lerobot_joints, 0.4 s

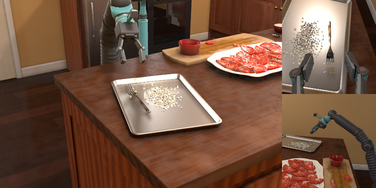R joints -26 17 46 3 72 166, 638 296 1032, 61 36 -71, 61 -79 12, 60. Torso joints 140. Camera 1744 610 1446, -87 -23 -43, -25 97 -1
{"j1.pos": -26.0, "j2.pos": 17.3, "j3.pos": 45.6, "j4.pos": 3.3, "j5.pos": 72.4, "j6.pos": 165.7, "grip.pos": 62, "t1.pos": 140.5}

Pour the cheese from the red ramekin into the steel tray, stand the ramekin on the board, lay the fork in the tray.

{"done": true}
